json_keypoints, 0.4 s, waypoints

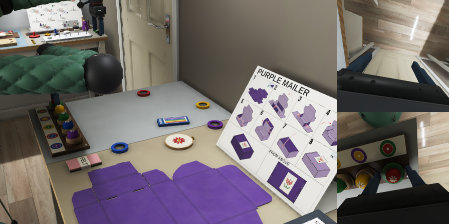R 499 30 39, 0 0 -100, 0 100 0, 70. L 810 416 232, 0 0 -100, 0 100 0, 110. Base. Camera 321 -1417 647, 39 81 -43, 90 -44 -1
{"right": {"points": [498.7, 30.5, 158.8, 498.8, -14.9, 39.0, 498.5, 75.1, 38.7]}, "left": {"points": [810.5, 416.3, 352.4, 810.3, 481.2, 232.4, 810.3, 351.2, 232.5]}, "base": [0.0, 0.0, 0.000]}

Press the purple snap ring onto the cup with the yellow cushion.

{"right": {"points": [509.4, 22.9, 198.1, 508.7, -22.5, 78.3, 509.7, 67.5, 78.0]}, "left": {"points": [810.2, 416.2, 352.3, 810.1, 481.2, 232.3, 810.1, 351.2, 232.3]}}
